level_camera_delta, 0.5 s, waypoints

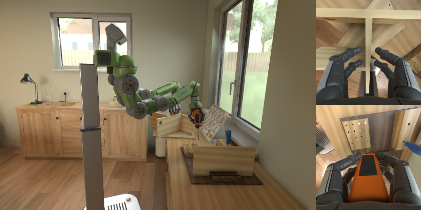R 289 383 1266, 11 97 -22, 99 -13 -8, 30, tips 19 -22 144, 18 23 145, -18 26 146, -18 -25 146. L 158 412 1637, 0 100 0, 63 0 -78, 30, tips 19 23 146, 18 -23 147, -18 -23 147, -18 23 147. Base. Camera 1362, 0 20 98, 100 -1 0

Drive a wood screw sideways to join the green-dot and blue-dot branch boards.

R489500537521520510485t499534483i502451466m502450469r502550469 L500500500500500500499t500500500i500500500m500500500r500500500 B500500500
